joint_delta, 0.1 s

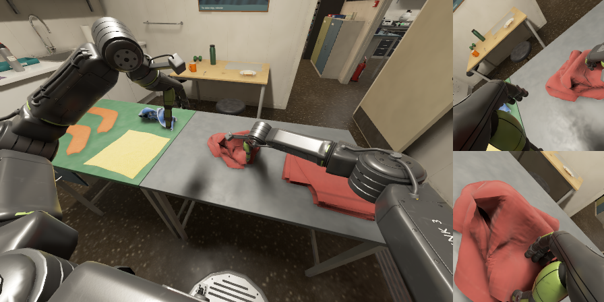R joints 85 6 -99 68 -123 57 -120, 606 61 841, 1 0 -100, 96 26 1, 55, tips 15 12 124, 21 81 126, 4 82 125, -12 83 122, -28 84 109. L joints 88 61 -54 112 73 -97 45, 474 282 1084, 0 0 -100, -100 0 0, 96, tips 15 12 123, 21 -106 124, 4 -106 125, -13 -107 122, -28 -104 102. Torso joints 360. Base. Head 15 44. Camera 102 24 1333, 70 19 -69, 26 -97 0

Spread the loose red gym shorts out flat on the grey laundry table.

R493498497493496494500501t500500500i500500500m500500500r500500500 L500500500500500500500500
